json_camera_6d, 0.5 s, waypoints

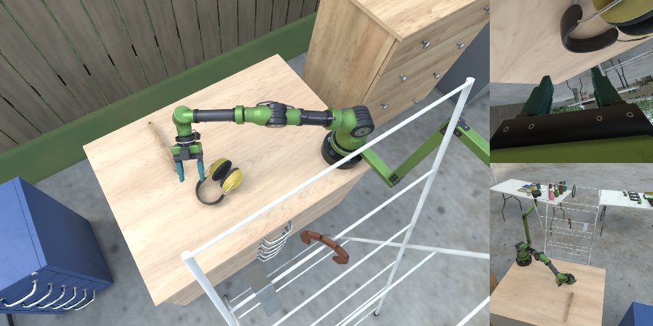R -189 51 1087, 10 95 30, 99 -7 -10, 62. Camera 1106, 0 -45 -89
{"arm": {"position": [-0.189, 0.051, 1.087], "rotation": [0.070, -0.312, 0.948, 0.993, -0.070, -0.097], "gripper": 0.062}}

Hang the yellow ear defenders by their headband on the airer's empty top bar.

{"arm": {"position": [-0.183, 0.098, 1.128], "rotation": [0.071, -0.315, 0.947, 0.993, -0.070, -0.098], "gripper": 0.032}}
